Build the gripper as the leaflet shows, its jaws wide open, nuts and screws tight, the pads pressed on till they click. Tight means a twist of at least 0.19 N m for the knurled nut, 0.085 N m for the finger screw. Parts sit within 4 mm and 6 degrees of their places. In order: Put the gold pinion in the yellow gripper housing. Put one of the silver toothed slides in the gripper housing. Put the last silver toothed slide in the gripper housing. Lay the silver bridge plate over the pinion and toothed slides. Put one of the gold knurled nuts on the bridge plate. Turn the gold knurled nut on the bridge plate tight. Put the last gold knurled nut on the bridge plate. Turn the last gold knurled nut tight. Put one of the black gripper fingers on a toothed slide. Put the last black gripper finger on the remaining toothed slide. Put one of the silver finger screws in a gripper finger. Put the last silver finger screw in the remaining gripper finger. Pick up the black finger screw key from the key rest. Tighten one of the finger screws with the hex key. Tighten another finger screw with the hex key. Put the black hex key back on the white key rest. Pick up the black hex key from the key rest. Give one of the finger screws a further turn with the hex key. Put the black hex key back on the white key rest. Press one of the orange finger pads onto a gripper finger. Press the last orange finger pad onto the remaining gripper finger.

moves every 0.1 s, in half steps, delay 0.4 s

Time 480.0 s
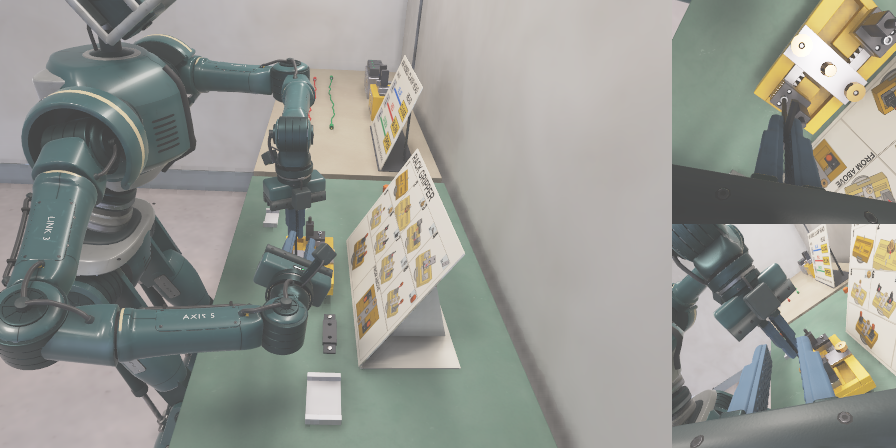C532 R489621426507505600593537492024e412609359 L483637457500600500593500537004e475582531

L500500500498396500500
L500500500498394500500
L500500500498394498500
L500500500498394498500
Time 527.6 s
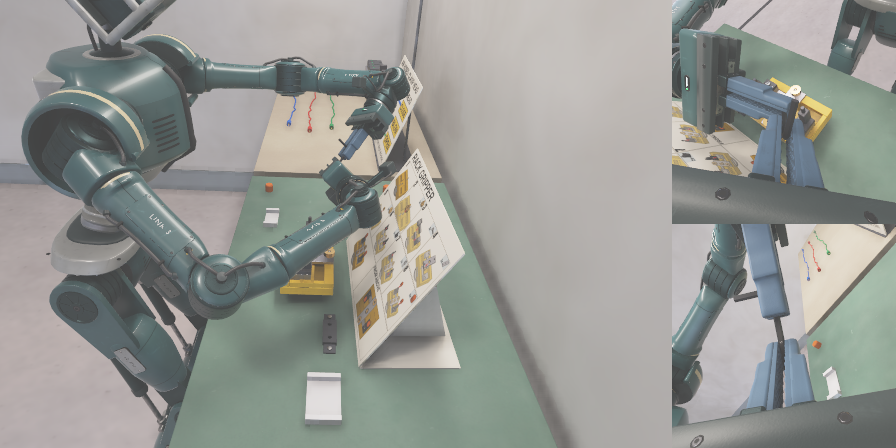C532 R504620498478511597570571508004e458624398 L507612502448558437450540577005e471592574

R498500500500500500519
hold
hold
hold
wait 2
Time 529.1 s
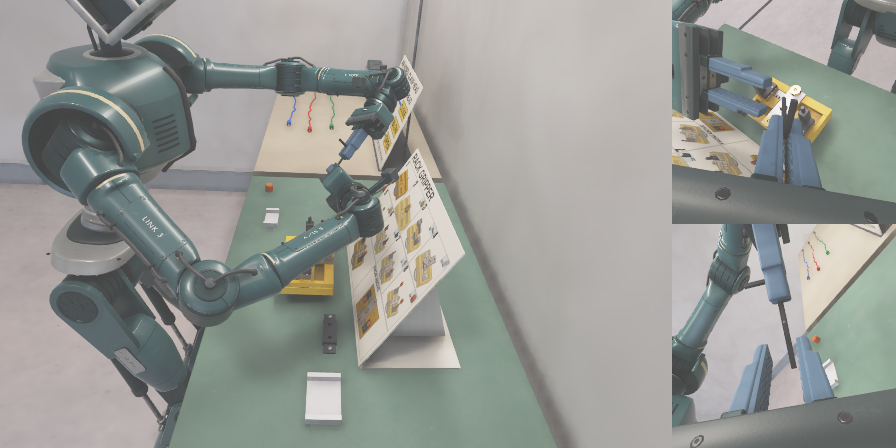C532 R504619484479511597570571507023e452623389 L507612502448558437450540577004e471591574

R479500406 L490444488530482498500
R479500406 L484452480530480498500
R477500406 L474462472530478498500
R479502406 L470482466530478496500e496456492
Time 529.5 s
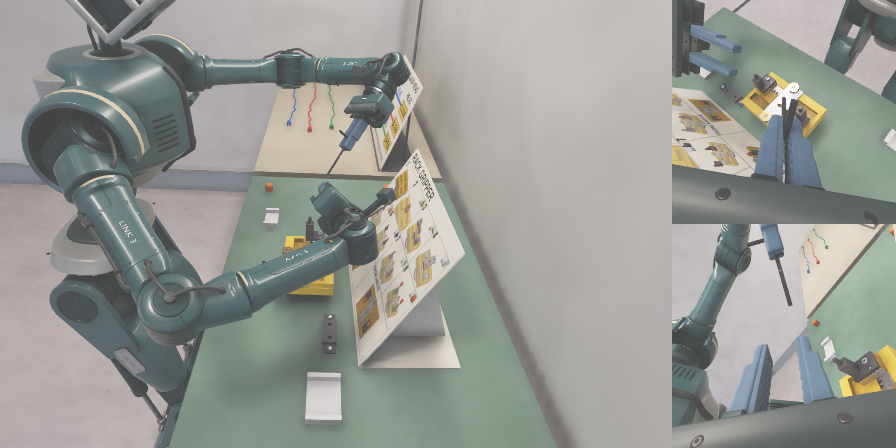C532 R500619465479511597570571507023e445620379 L507606502453565441444530578004e472585574

R479502408 L468510464530478496500e498464488
R483502422 L472534468528478496500
R488500442 L478550476526476494500
R492500466 L482556482526476492500
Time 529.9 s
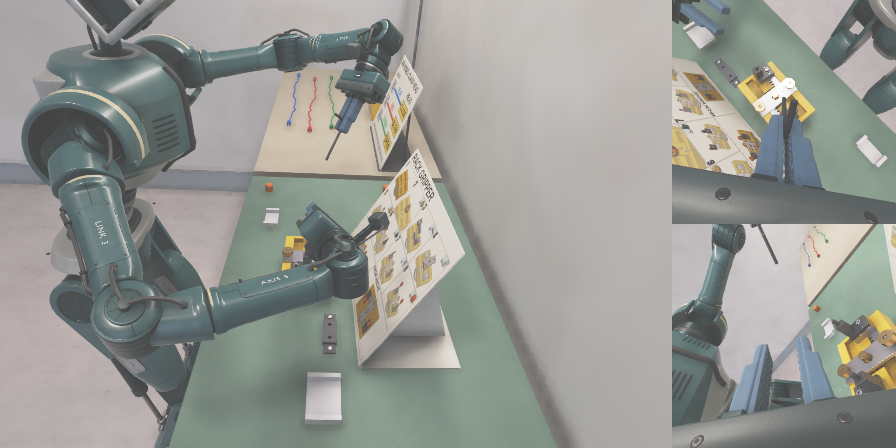C532 R494619442479511597570571507023e433614368 L502595497463580453432510572004e471571572

R496500486 L486560488526474492500
R498500498500498498500 L492562492526474490500
R500500500 L496564494524474490500
R502500500500500500500 L496564496522474490500
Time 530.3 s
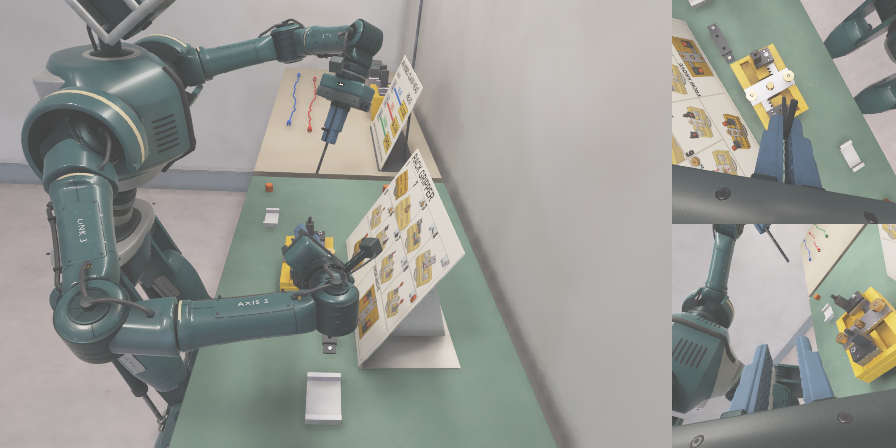C532 R491619427479511597570571507023e428612364 L497601490471589465421499562004e471568570

L498564500522474488500
L500562502522474486500e504492476
L502560502520474486500e504492474
L502552502518478488500
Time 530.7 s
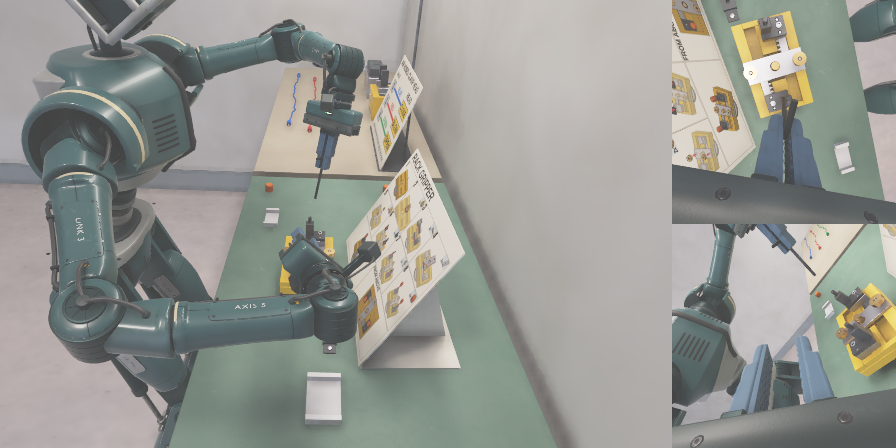C532 R490619425478511597570571508023e428611364 L494615488483596479410494544004e472568567

L502540504514482490500
L502526502508470494500
L500510502502442496500
L498502500500424498500
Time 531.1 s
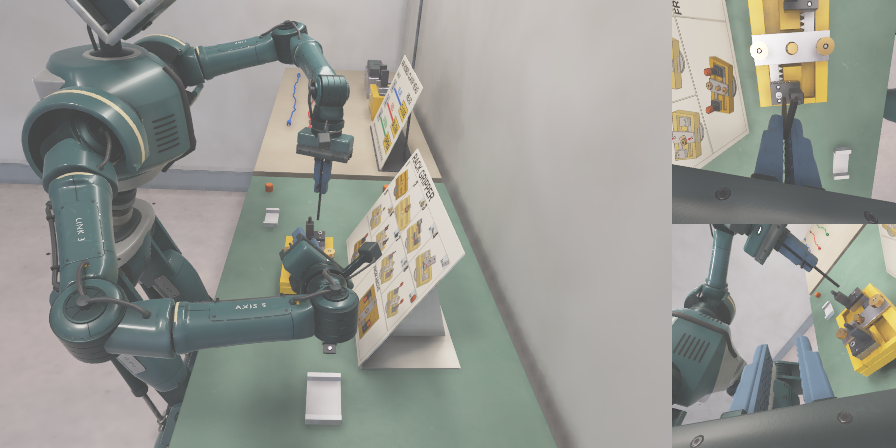C532 R490619425478511597570571508023e428611364 L494630488495600493403497524004e473567562

L498498500500418498500
L498498500500436500500
L500500500500470500500
hold
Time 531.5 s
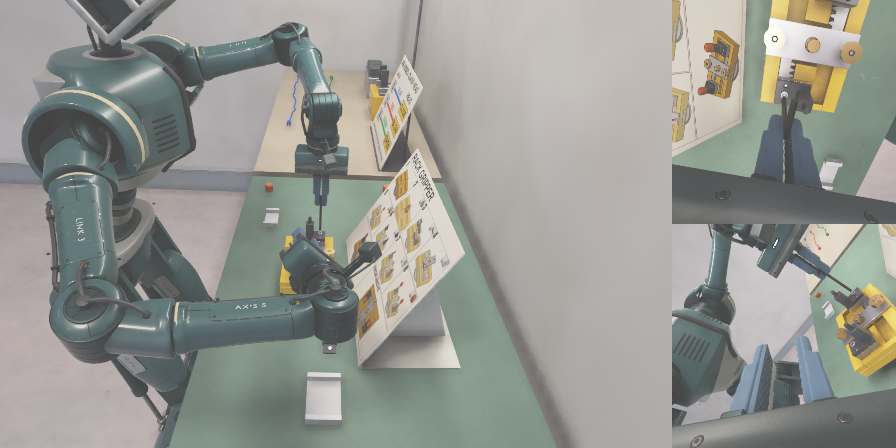C532 R490619425478511597570571508023e428611364 L494636488500600500400500496004e474567559

hold
hold
L500504496
L502508494
